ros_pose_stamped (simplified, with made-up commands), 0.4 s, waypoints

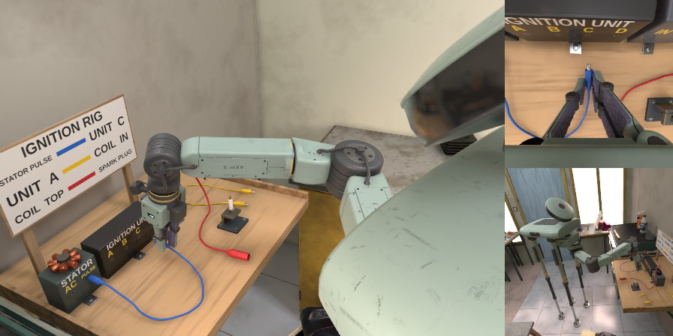R 790 60 53, 26 3 -97, 38 -92 7, 12. Camera 64 336 648, 70 -52 -49, -62 -78 -6
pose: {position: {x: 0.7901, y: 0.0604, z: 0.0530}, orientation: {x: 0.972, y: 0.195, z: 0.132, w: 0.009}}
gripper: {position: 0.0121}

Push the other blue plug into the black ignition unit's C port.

pose: {position: {x: 0.8092, y: 0.0676, z: 0.0529}, orientation: {x: 0.979, y: 0.197, z: 0.050, w: 0.004}}
gripper: {position: 0.0002}
